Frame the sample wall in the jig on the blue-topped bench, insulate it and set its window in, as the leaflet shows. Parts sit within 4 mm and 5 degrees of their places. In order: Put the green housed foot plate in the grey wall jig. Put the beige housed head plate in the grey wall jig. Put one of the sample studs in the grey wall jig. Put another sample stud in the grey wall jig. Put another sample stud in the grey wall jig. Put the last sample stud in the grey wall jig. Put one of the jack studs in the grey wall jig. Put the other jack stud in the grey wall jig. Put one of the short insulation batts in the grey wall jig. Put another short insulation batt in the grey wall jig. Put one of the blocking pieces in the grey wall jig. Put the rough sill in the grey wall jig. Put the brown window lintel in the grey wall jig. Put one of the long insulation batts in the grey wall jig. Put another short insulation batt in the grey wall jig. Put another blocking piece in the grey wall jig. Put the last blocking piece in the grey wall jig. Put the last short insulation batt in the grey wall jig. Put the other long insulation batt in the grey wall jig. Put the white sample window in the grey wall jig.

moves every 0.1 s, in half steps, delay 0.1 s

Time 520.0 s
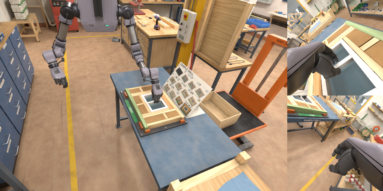C539 R364678494500600500565500424029t515525624i522569626m505568625r489540566l473538560e328651587 L537705492500600499467501594022t515471624i522434625m505435625r488459559l473461553e498653590

Lr500501505
Ll500501503
hold
L502496499t500503500i500497500m500497500
L500480500t500507500i501494500m500493500
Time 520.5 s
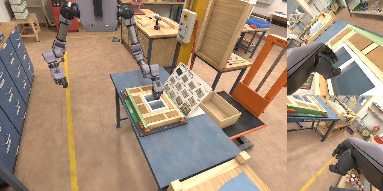C539 R364678494500600500565500424029t515525624i522569626m505568625r489540566l473538560e328651587 L537697492500600500467500595023t515472624i522434625m505434625r489460566l473463559e499653591

L498462501t500510500i501491500m500490500
L493442508500506500500t500511500i501490500m500489500
L483432517500512500500t500511500i501489500m500489500
L467442533500522500500t500511500i501489500m500489500
L453456546501530502500t500511500i501489500m500490500
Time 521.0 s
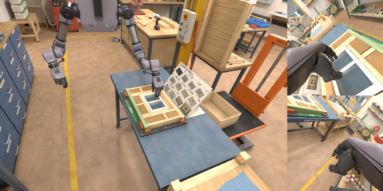C539 R364678494500600500565500424029t515525624i522569626m505568625r489540566l473538560e328651587 L535686494501600500471501596049t515485624i523421625m505420625r489460566l473463560e502653593

L448466553501534502500t500511500i501489500m500489500
L446468554501536502500t500509500i501492500
L446470554501536502500
L448472553501534502500
L454476543501528502500
